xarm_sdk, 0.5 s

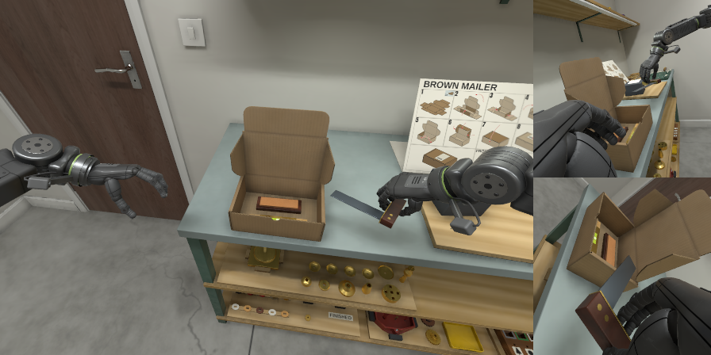R 522 -222 139, 21 -12 -97, 49 87 0, 20, tips 13 24 104, 18 56 105, 3 56 105, -11 53 102, -23 53 92. L 443 301 172, -26 -56 -79, -58 74 -33, 61, tips 12 -3 105, 18 -76 105, 3 -76 105, -10 -77 102, -23 -78 91. Base. Head 7 42. Camera 136 11 552, 74 10 -67, 13 -99 0
right.set_servo_cartesian([521.9, -222.4, 139.0, -179.8, 14.2, 150.5])
right.set_gripper_position(213)
right.move_thumb(12.5, 23.5, 103.8)
right.move_index(17.6, 56.4, 105.1)
right.move_middle(3.5, 56.2, 104.9)
right.move_ring(-10.8, 53.1, 101.9)
right.move_little(-23.3, 53.2, 91.5)
left.set_servo_cartesian([442.8, 301.1, 171.9, -157.3, -31.0, -154.1])
left.set_gripper_position(641)
left.move_thumb(12.3, -2.6, 104.5)
left.move_index(17.6, -76.1, 105.4)
left.move_middle(3.5, -75.8, 105.1)
left.move_ring(-10.5, -76.5, 101.8)
left.move_little(-23.3, -77.5, 90.8)
base.move(0.0, 0.0, 0.0)
head.move(7.4, 42.0)

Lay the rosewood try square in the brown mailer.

right.set_servo_cartesian([517.2, -78.9, 130.2, -180.3, 13.9, 171.2])
right.set_gripper_position(49)
right.move_thumb(13.5, 51.5, 91.8)
right.move_index(17.6, 38.4, 99.1)
right.move_middle(3.9, 46.4, 100.3)
right.move_ring(-10.0, 49.8, 100.6)
right.move_little(-23.3, 53.8, 91.5)
left.set_servo_cartesian([442.8, 301.6, 171.6, -157.2, -31.1, -154.2])
left.set_gripper_position(645)
left.move_thumb(12.4, -2.3, 104.5)
left.move_index(17.6, -76.3, 105.4)
left.move_middle(3.5, -76.0, 105.1)
left.move_ring(-10.5, -76.7, 101.8)
left.move_little(-23.3, -77.6, 90.9)
